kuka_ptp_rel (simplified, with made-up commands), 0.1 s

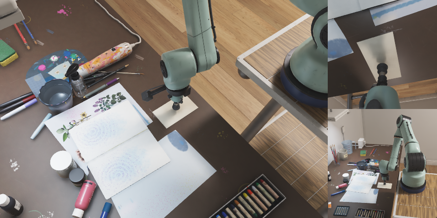R joints 78 66 24 140 -136 32 75, 500 -310 19, 0 0 -100, -5 -100 0, 0. Camera 850 110 843, -32 -44 -84, -80 60 -1

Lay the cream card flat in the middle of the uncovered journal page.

PTP_REL {A1 -0.03, A2 0.69, A3 -0.14, A4 -0.48, A5 -0.18, A6 0.11, A7 -0.06}
